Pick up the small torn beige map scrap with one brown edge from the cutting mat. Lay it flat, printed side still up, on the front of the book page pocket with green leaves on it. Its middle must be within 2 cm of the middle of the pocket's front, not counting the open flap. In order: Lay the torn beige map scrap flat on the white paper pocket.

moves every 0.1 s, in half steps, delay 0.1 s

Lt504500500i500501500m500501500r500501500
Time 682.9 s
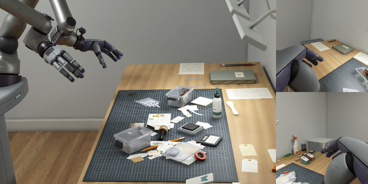C521 R443623631570568479511461409106t516488636i528615637m505616638r482616634 L462645738564571471452507412106t517512636i528385637m506384638r482384634

Lt517493500i500498499m500515501r501510502
Lt517488501i499512503r501515503
Lt513484501i498515504m500515501r501515502
Lt507483500i498515503m500513500r501515501
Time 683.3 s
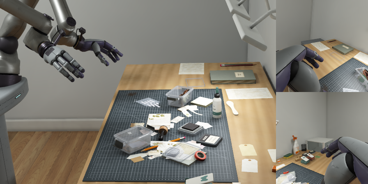C521 R443623631570568479511461409106t516488636i528615637m506616638r482616634 L462645738564571471452507412093t532504637i528391639m505398639r483395636

Lt504486499i499515502m500512500r501515500
Lt503491499i499515501m500511500r501513499
Lt504497499i499515500m500510500r501509499
Lt506499499i499515500m500510500r501506498
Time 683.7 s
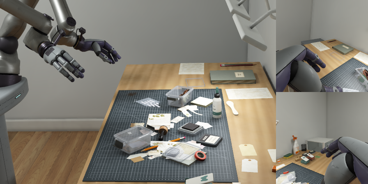C521 R443623631570568479511461409106t516488636i528615637m505616638r482616634 L462645738564571471452507412059t538487636i526411642m505412639r485413636

Lt508500499i499515499m500510500r500505498
Lt509500498i499515498m500510499
Lt509500498m500509499
Lt509500498i499507498
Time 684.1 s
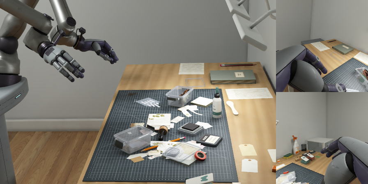C521 R443623631570568479511461409106t516488636i528615637m505616638r482616634 L462645738564571471452507412043t548487634i524429640m506425639r485419634

Lt509500497i500505498
R499502497 L500504488504504500500t509499497
R497504491500502500500 L502510471510510499500t509499497
R494508480501504503500 L504516450518516497500t508499497
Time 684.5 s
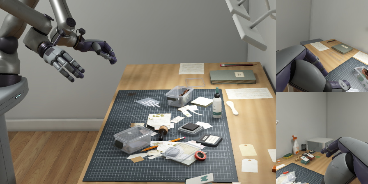C521 R443624630570568479511461409106t516488636i528615637m505616638r482616634 L462645736564572471450509414038t559486631i524436638m506429638r485419634

R491512470501506503500 L506522432524520496500t508499497
R487514461501508503500 L506526423527524496500t508499497
R484518454501510503500 L505526422528526497500t508499496
R482518450501512503500 L506526421528526497500t508499496
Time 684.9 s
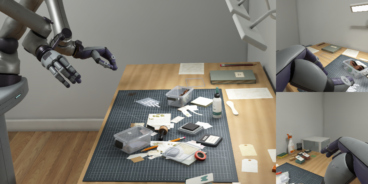C521 R441626623567570476507461408106t516488636i528615637m506616638r482616634 L463650721561575475438526426036t570485627i524436638m506429638r485419634

R482518450502512504500 L506526423527524496500t508499496
R481518455502510504500 L505528422527524496500t508499496
R483516460501508503500 L505526422525526497500t508499496
R486512470501506503500 L506528423525526497500t507498495
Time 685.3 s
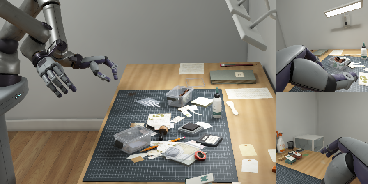C521 R436631612563572472501463407106t516488636i528615637m506616638r482616634 L463656704559578480427542446035t580484622i524436638m506429638r485419634

R491508480501504503500 L505528422527526496500t507498495
R495504490 L506528421528526497500t507498495
L506528421528524497500t507498495
L506530423527524496500t507498495
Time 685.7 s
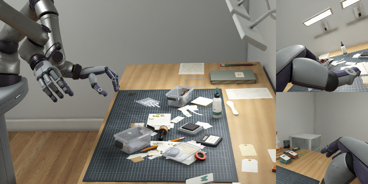C521 R434632608562573470499463407106t516488636i528615637m506616638r482616634 L464663686558580486420553472033t589482616i524436638m506429638r485419634

L505530422525526497500t507498495
R500500500 L504528427523524498500t507498494
L504524434521522497500t506498494
L504520450518518497500t506497494
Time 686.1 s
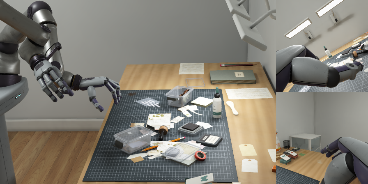C521 R434632608562573470499463407106t516488636i528615637m505616638r482616634 L465669670558581492419558497030t598479609i524436638m506429638r485419634

L502514463513514499500t506497494
L501508479506508499500t506497494
L500502493t506497493
Lt505497493
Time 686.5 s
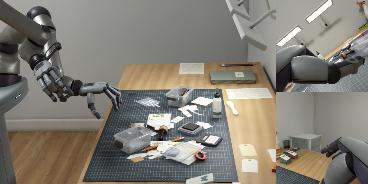C521 R434632608562573470499463407106t516488636i528615637m505616638r482616634 L466672663558581494420559509027t606475601i524436638m506429638r485419634

L500500500500500500500t505497493
Lt506497492
Lt508495488
Lt509493485
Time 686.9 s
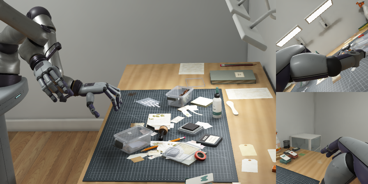C521 R434632608562573470499463407106t516488636i528615637m505616638r482616634 L465672663558581494420559509023t613472591i524436638m505429638r485419634

Lt508492484
Lt506492484
Lt505493486
Lt504494487
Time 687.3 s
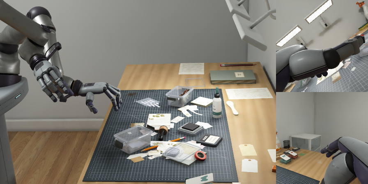C521 R434632608562573470499463407106t516488636i528615637m506616638r482616634 L465672663558581494420559509013t623462571i524436638m505429638r485419634

Lt503496491
hold
L511506498t500499498
L526514493
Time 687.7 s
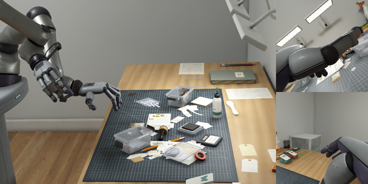C521 R434632608562573470499463407106t516488636i528615637m505616638r482616634 L466672663559581494420559509008t626457560i524436638m506429638r485419634

L540522490
L548526488500498500500
L550532489
L547536490498498499500
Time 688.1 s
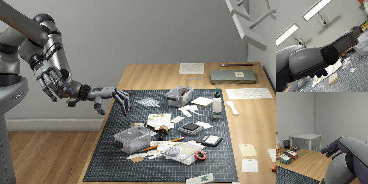C521 R434632608562573470499463407106t516488636i528615637m505616638r482616634 L475677661558581495419558508008t626457560i524436638m505429638r485419634

L539534492
L525530495
L513520499500500500500
hold
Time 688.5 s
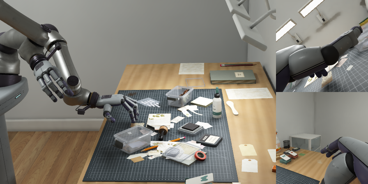C521 R434632608562573470499463407106t516488636i528615637m506616638r482616634 L482684659558581495419558507008t626457560i524436638m506429638r485419634

hold
hold
L503502499
L507502500
L509504504
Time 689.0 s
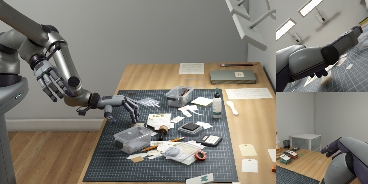C521 R434632608562573470499463407106t516488636i528615637m505616638r482616634 L483684659558581495419559507008t626457560i524436638m506429638r485419634

L509504504
L511504502
L511504502
L509504504
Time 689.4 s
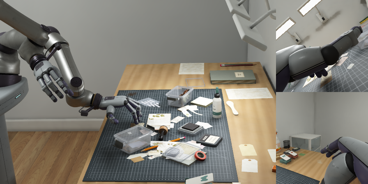C521 R434632608562573470499463407106t516488636i528615637m505616638r482616634 L485685660558581495419559507008t626457560i524436638m505429638r485419634

L509504504
L511504502
L511506502
L509506504
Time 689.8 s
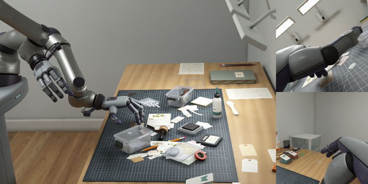C521 R434632608562573470499463407106t516488636i528615637m505616638r482616634 L487686660558581495419559507008t626457560i524436638m505429638r485419634

L509504504
L511504502
L500500500i500501500
hold
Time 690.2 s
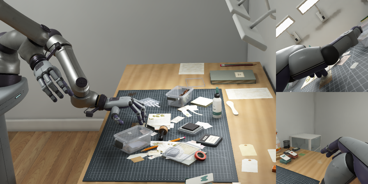C521 R434632608562573470499463407106t516488636i528615637m505616638r482616634 L489687661558581495419559507008t626457560i524436638m505429638r485419634

hold
Li500502500
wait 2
Li500502499
hold
L500502500i500501499
L500506500i500500499
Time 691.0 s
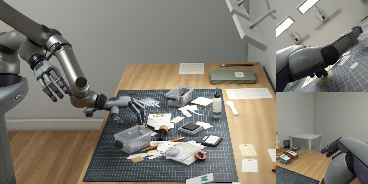C521 R434632608562573470499463407106t516488636i528615637m505616638r482616634 L489687661558581495419559507007t626457560i524437638m506429638r485419634

L496506500
L483506501501500498500
L470506502500500496500i500503500
L456504502i499506500
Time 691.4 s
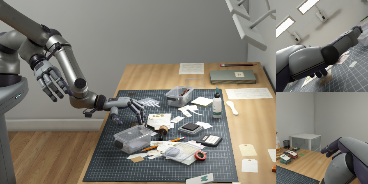C521 R434632608562573470499463407106t516488636i528615637m505616638r482616634 L487687661559581495420559507009t626457560i524434638m505429638r485419634

L446504503500500496500
L441506503500500496500i499509498
L440506504500500496500i499511496
L440508504500500496500i499510497
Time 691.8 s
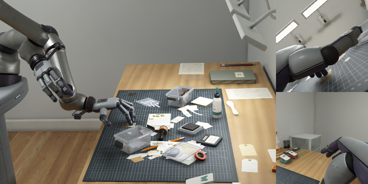C521 R434632608562573470499463407106t516488636i528615637m505616638r482616634 L477687662562578494422563507009t626457560i524434639m506429638r485419634

L440510504500500496500i499507497
L440510504502500497500i500505498
L442510505501500498500i500502499
L446510503501500498500i500503498
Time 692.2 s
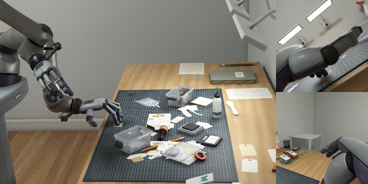C521 R434632608562573470499463407106t516488636i528615637m506616638r482616634 L464687663566575494425566507008t626457560i524436638m505429638r485419634

L453510503
L460508503i499507497
L469506504i499511497
L482506503
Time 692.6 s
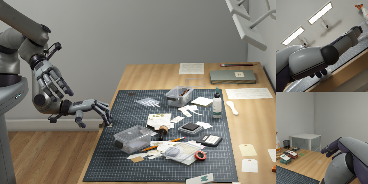C521 R434632608562573470499463407106t516488636i528615637m506616638r482616634 L454688664567574494426567507009t626457560i524433638m506429638r485419634

Li499509498
L497508501502500501500i499509498
hold
Li499510497
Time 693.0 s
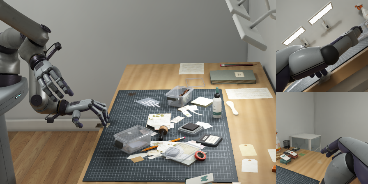C521 R434632608562573470499463407106t516488636i528615637m506616638r482616634 L452688664567574494426567506009t626457560i524433639m505429638r485419634

Li499512496
Li499514495
Li499514495
Li499514495
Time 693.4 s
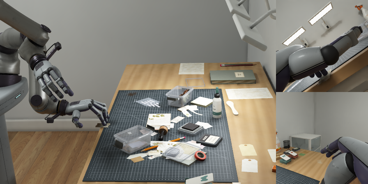C521 R434632608562573470499463407106t516488636i528615637m506616638r482616634 L452688664567574494427568506008t626457560i524434639m506429638r485419634

Li499514495
Lt500521513
hold
Lt498518513i499511496
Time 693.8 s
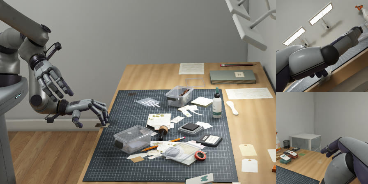C521 R434632608562573470499463407106t516488636i528615637m505616638r482616634 L452687664567574494427568506011t626461563i523437638m506429638r485419634

Lt495510512i499510496
Lt494506511i499509497
Lt494505510i499508497
Lt495504508i499507498
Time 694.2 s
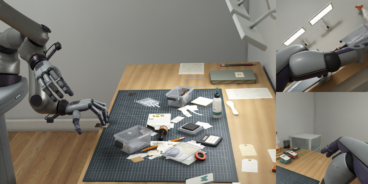C521 R434632608562573470499463407106t516488636i528615637m506616638r482616634 L452687664567574494427568506031t622481581i523437638m506429638r485419634

Lt496503507i500506498
Lt496503506i500505498
Lt496502505i500505498
Lt497502504i500504498
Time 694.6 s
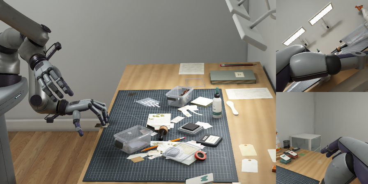C521 R434632608562573470499463407106t516488636i528615637m505616638r482616634 L452687664567574494427568506036t616485590i524437638m506429638r485419634

Lt498501503
Lt498501503i500505499
hold
Lt498501502i499506500
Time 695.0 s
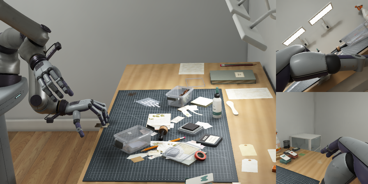C521 R434632608562573470499463407106t516488636i528615637m505616638r482616634 L452688664567574494427568507039t613487595i524436637m505429638r485419634

Lt498501502
Lt498501502i499506499
Lt498501502
Lt498501502i500504498
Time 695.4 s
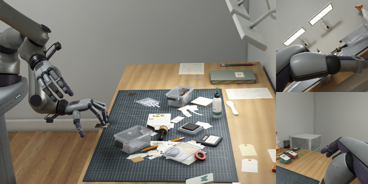C521 R434632608562573470499463407106t516488636i528615637m506616638r482616634 L452687664567574494427568506039t610488598i524436639m505429638r485419634

Lt494503506i500500499
Lt489505511i500497500
Lt487505511i500499499
Lt487504511i500501499
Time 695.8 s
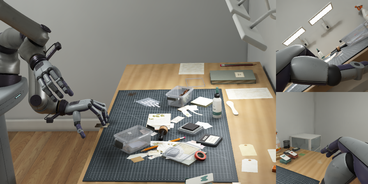C521 R434632608562573470499463407106t516488636i528615637m505616638r482616634 L452688664567574494427567507043t604491604i524434638m506429638r485419634

Lt486504510i500504498
Lt484504511i499507499
Lt484503509
Lt484503509
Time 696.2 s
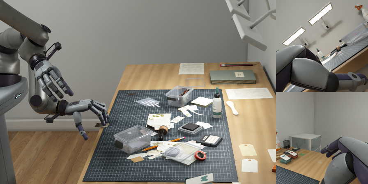C521 R434632608562573470499463407106t516488636i528615637m505616638r482616634 L452688664567574494426567507049t586497619i524434638m506429638r485419634

Lt484502508i499506500
Lt483502507i499507499
Lt483501506
Lt483501505i499506498
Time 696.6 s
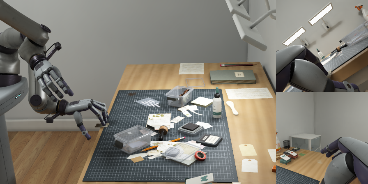C521 R434632608562573470499463407106t516488636i528615637m506616638r482616634 L452687664567574494427568507051t565500629i524436639m506429638r485419634

Lt483500504i500502499
Lt483500503i500499499
Lt482499503i500496500
Lt482499502i500497500
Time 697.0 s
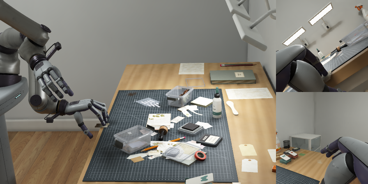C521 R434632608562573470499463407106t516488636i528615637m505616638r482616634 L452688664567574494427568507052t543501635i524435639m505429638r485419634

Lt482499501i500501499
Lt485499500i500506498
Li499509497
hold
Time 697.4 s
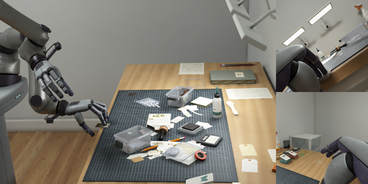C521 R434632608562573470499463407106t516488636i528615637m506616638r482616634 L452688664567574494426567507053t520500637i524432638m506429638r485419634

Lt499496500i500506498m500501500
Lt500479500i500501500m500507501
Lt498474501i500499500
Lt499469498m500499499
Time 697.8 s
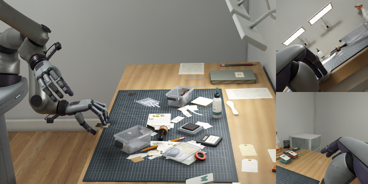C521 R434632608562573470499463407106t516488636i528615637m505616638r482616634 L452688664567574494426567507039t516488637i524433638m506431639r485419634

Lt501472496i499511497m500510498
Lt504473494i499514496
Lt504477494i499513496m500511498
Lt505476492i499509497
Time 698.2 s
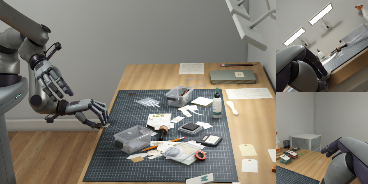C521 R434632608562573470499463407106t516488636i528615637m505616638r482616634 L452687664568574494427568507010t516460635i524435638m505432640r485419634

Lt505473488
Lt505472487m500511496
Lt504474488
Li499512496m500513495
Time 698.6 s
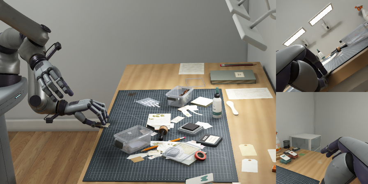C521 R434632608562573470499463407106t516488636i528615637m506616638r482616634 L451687664568573494427568507006t518454634i524433638m506431641r485419634

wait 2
L504510500
L504508500
L503504502
L503500502
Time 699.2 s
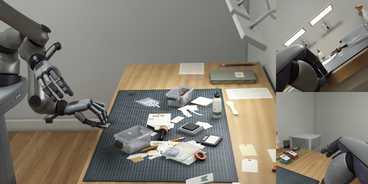C521 R434632608562573470499463407106t516488636i528615637m506616638r482616634 L451687664568573494427568507006t518454634i524433638m505431641r485419634

L503496502
L504494500m500510496
L503490499
L502488501t502481491m500507498
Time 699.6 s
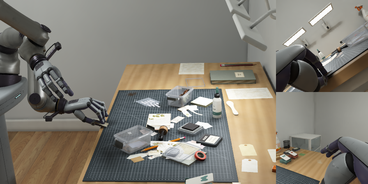C521 R434632608562573470499463407106t516488636i528615637m505616638r482616634 L451685664567574494427568507000t519449633i524435638m506435639r485419634

L501480503t501483491
L503470502t501483491i499512496
L516460501499502502500t501482490m500507498
L534452506500504500500
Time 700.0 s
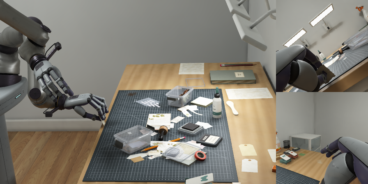C521 R434632608562573470499463407106t516488636i528615637m505616638r482616634 L452681664567574494426567507000t519445631i524435638m506436639r485419634

L556452512500508500500
L576460515499510502500
L587474516499510502500
L592484516500510500500
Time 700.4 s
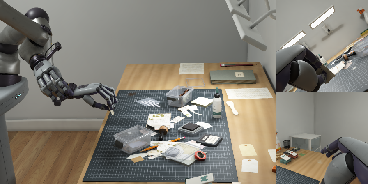C521 R434632608562573470499463407106t516488636i528615637m505616638r482616634 L463671666566575491426566511000t519445631i524434638m505436640r485419634

L592492519500510500500
L594496520500508500500
L587502516500506500500
L578506515500506500500
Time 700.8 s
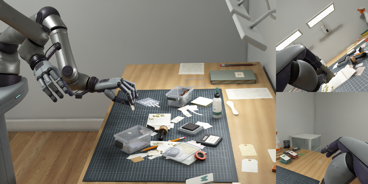C521 R434632608562573470499463407106t516488636i528615637m506616638r482616634 L484669669564575487426566516000t519445631i524434638m505436640r485419634

L562506511
L544506509
L524504503
hold
